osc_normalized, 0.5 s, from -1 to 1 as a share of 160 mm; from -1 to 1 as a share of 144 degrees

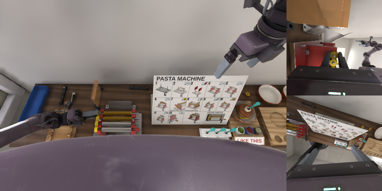R 377 -277 437, 0 0 -100, 34 -94 0, 110. L 350 233 106, 18 -98 0, 0 0 100, 24. Base. Head 0 63. Camera 118 1 768, 45 0 -89, 0 -100 0

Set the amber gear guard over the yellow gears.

[0.000, 0.000, 0.000, 0.000, 0.000, 0.000, -1.00, 0.000, 0.030, 0.002, 0.000, 0.000, 0.000, 0.34, 0.000, 0.000, 0.000, 0.000, 0.000]
